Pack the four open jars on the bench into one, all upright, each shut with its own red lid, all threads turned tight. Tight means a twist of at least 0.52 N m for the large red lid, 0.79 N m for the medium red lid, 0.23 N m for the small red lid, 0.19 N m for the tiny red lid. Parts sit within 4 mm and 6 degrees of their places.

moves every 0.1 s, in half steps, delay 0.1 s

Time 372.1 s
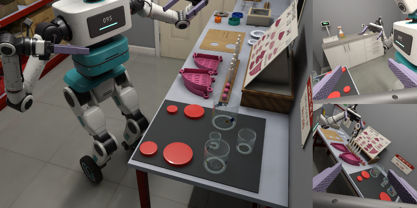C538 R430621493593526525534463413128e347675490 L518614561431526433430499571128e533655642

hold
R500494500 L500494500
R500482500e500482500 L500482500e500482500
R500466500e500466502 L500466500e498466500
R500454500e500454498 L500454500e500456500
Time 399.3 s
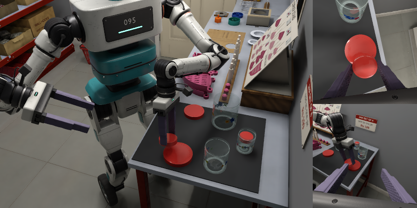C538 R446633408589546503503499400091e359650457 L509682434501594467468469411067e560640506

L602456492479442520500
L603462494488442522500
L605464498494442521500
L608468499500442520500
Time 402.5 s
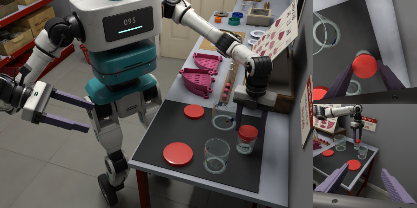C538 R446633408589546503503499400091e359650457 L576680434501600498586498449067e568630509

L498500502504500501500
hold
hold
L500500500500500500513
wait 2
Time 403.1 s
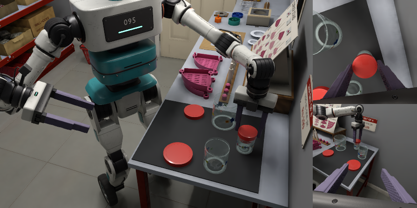C538 R446633408589546503503499400091e359650457 L576680435500600500586500449067e568629508

hold
hold
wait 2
L500502500
L500502500500500500460
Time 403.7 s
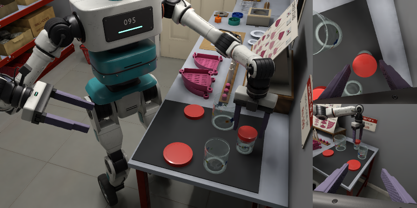C538 R446633408589546503503499400091e359650457 L576680435500600500586500449080e568629508

L500502500500500500460
L500502500500500500460
hold
L500500500500500500490
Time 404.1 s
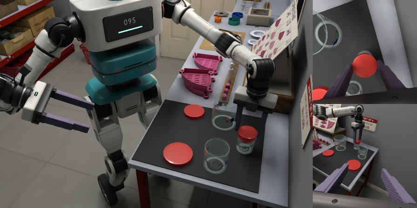C538 R446633408589546503503499400091e359650457 L576681435500600500586500449067e567629508

L500500500500500500490
L502502500500500500490
L502508500
L500512500
R500500500 L500514500
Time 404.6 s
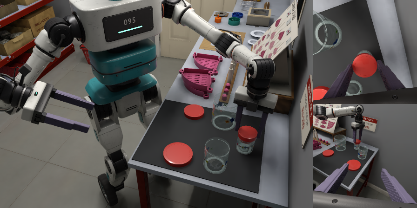C538 R446633409589546503503499400091e359650457 L576681435500600500586500449067e567629507

hold
hold
hold
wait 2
L502514502500534500500
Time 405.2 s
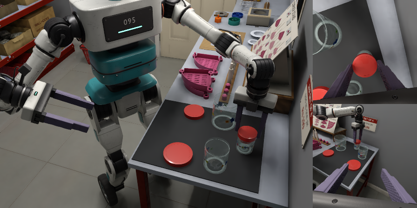C538 R446633409589546503503499400091e359650457 L576681435500600500586500449067e567629507

L502514502500572500500
L502514500502594500500
L500514500502606498500
L500514500500612498500
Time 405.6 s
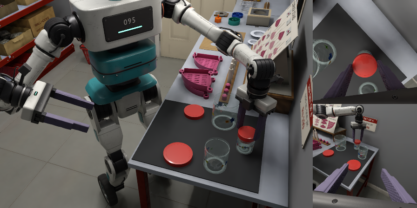C538 R446633409589546503503499400091e359650457 L576681435500600500526500404067e569627508

L502516500500614500500
L502514500500614500500e503500504
L500514500500614500500
L500516500500614498500
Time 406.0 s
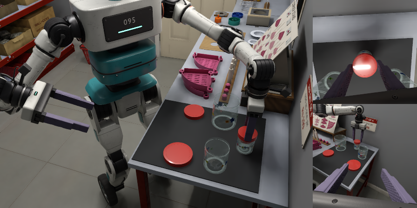C538 R446633409589546503503499400091e359650457 L576681435500600500444500417067e570625508

L500516500500614500500
L500516500500614500500
L500516500500614500500
L500516500500614500500
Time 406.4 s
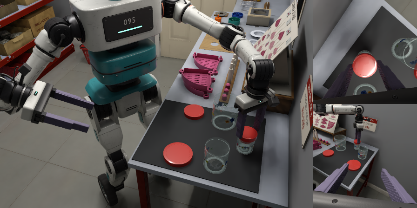C538 R446633409589546503503499400091e359650457 L576681435500600500401500489067e572622509

R506502499 L500516500500614500500
R529510501502502500500 L500516500500614500500
R555518502502504498500 L500516500500616500500
R582526506499506496500 L500516500500616500500
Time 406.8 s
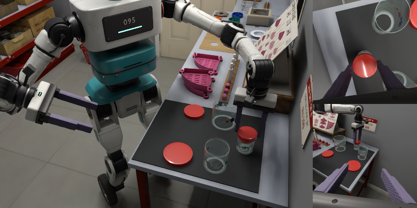C538 R454636409589545501501500400091e361651457 L576681435500600500427500569067e573620509

R599530509499506494500 L500516500500614500500
R605530510499506494500e544532494 L500516500500612500500
R607532509499506494500e552534493 L498510500500600500500
R607532509499508494500e556534494 L493484497500548500500
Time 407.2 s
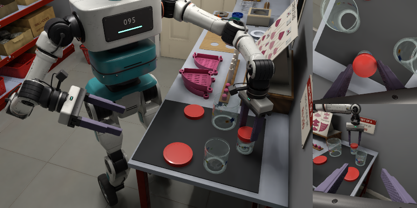C538 R477643412591542497497499400091e370658456 L576681435500600500493500600067e574618510

R605532510499508494500 L487452494500492500500
R603530510501506492500 L479420487500458500500
R603532510501506492500 L473408485500444500500
R605534510499506494500 L464410478500438502500e478470467
